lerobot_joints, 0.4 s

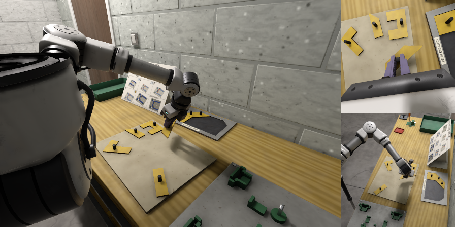R joints -70 105 110 109 105 85 -130, 685 265 93, 0 49 -87, 100 -1 -1, 12. Torso joints 681. Base. Camera 251 -205 472, 61 64 -46, 71 -70 -3
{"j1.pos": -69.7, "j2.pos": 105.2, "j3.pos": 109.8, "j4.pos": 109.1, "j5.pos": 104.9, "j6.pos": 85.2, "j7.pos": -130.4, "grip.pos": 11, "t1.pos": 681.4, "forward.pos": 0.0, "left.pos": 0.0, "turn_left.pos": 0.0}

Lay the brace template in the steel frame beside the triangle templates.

{"j1.pos": -68.2, "j2.pos": 105.0, "j3.pos": 110.0, "j4.pos": 106.6, "j5.pos": 110.5, "j6.pos": 75.1, "j7.pos": -109.6, "grip.pos": 0, "t1.pos": 681.5, "forward.pos": 0.0, "left.pos": 0.0, "turn_left.pos": 0.0}
